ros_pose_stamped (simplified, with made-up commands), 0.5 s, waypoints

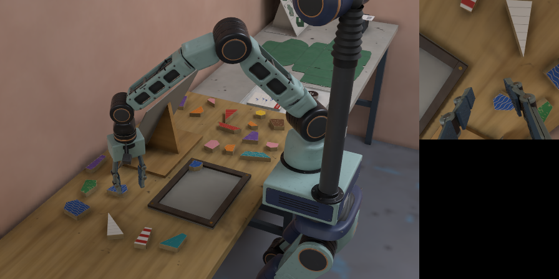R 484 278 81, 7 -8 -99, 62 78 -2, 58. Base. Camera -345 1352 1086, 39 -75 -54, -89 -46 -1
pose: {position: {x: 0.4844, y: 0.2780, z: 0.0814}, orientation: {x: 0.327, y: 0.943, z: -0.026, w: 0.046}}
gripper: {position: 0.0584}
base: {forward: 0.0000, left: 0.0000, turn_left: 0.000}

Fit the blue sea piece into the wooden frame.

pose: {position: {x: 0.6137, y: 0.3821, z: 0.0667}, orientation: {x: 0.092, y: 0.996, z: -0.002, w: -0.002}}
base: {forward: -0.0002, left: -0.0001, turn_left: 0.000}
